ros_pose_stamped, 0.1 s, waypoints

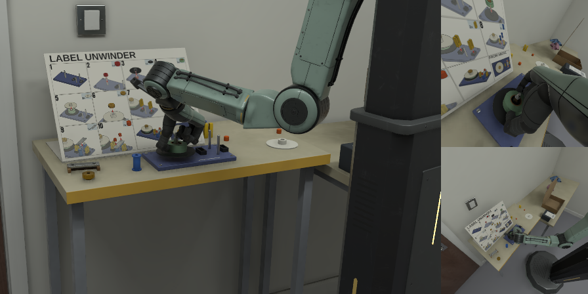R 552 76 889, 28 3 -96, 17 -99 2, 33, tips 20 21 134, 21 92 136, 8 54 76, -14 52 67. Base. Camera -688 893 1372, 75 -59 -31, -61 -79 4
pose: {position: {x: 0.5516, y: 0.0759, z: 0.8886}, orientation: {x: -0.986, y: -0.086, z: -0.145, w: 0.005}}
gripper: {position: 0.0326}
thumb: {thumb_x: 0.0204, thumb_y: 0.0210, thumb_z: 0.1337}
index: {index_x: 0.0208, index_y: 0.0918, index_z: 0.1361}
middle: {middle_x: 0.0083, middle_y: 0.0537, middle_z: 0.0758}
ring: {ring_x: -0.0136, ring_y: 0.0519, ring_z: 0.0672}
base: {forward: 0.0000, left: 0.0000, turn_left: 0.000}

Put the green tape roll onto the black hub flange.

pose: {position: {x: 0.5511, y: 0.0755, z: 0.8886}, orientation: {x: -0.986, y: -0.086, z: -0.145, w: 0.005}}
gripper: {position: 0.0181}
thumb: {thumb_x: 0.0204, thumb_y: 0.0230, thumb_z: 0.1337}
index: {index_x: 0.0207, index_y: 0.0898, index_z: 0.1361}
middle: {middle_x: 0.0082, middle_y: 0.0536, middle_z: 0.0761}
ring: {ring_x: -0.0136, ring_y: 0.0514, ring_z: 0.0676}
base: {forward: -0.0002, left: 0.0000, turn_left: -0.001}
